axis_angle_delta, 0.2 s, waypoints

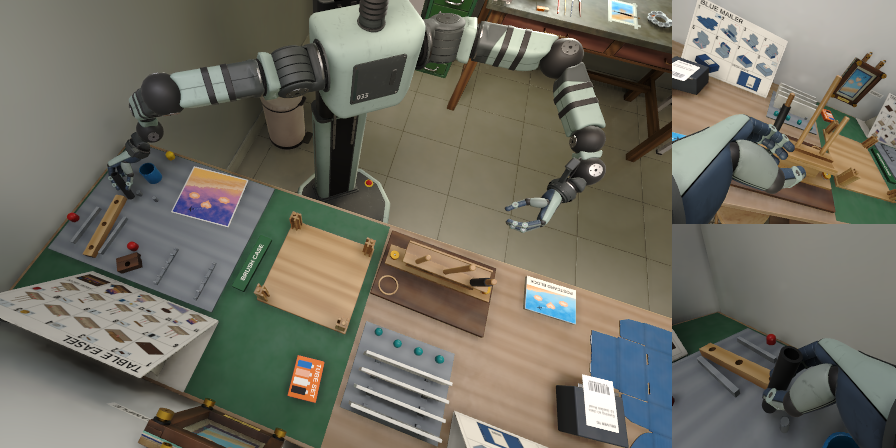R 29 -772 87, 64 -30 -71, -43 -90 0, 14, tips 13 25 104, 20 49 105, 5 53 106, -8 34 50. L 555 204 250, -39 -85 -37, -92 30 26, 20, tips 12 -23 105, 18 -55 105, 3 -55 105, -10 -56 102. Base. Camera 734 -357 962, -38 17 -91, 34 94 3

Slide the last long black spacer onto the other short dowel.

right position: 0.0 0.0 1.0; rotation: 0.59 -0.78 0.21 0.1; gripper: 0.0; thumb: 0.1 1.3 -0.4; index: -0.1 -0.6 -0.2; middle: 0.0 -0.8 -0.3; ring: 0.0 0.0 -0.2
left position: 0.0 0.0 0.0; rotation: -0.82 -0.57 -0.11 0.1; gripper: 1.9; thumb: 0.0 0.0 0.0; index: 0.0 0.0 0.0; middle: 0.0 0.1 0.0; ring: 0.0 0.0 0.0
base: 0.0 0.0 0.0
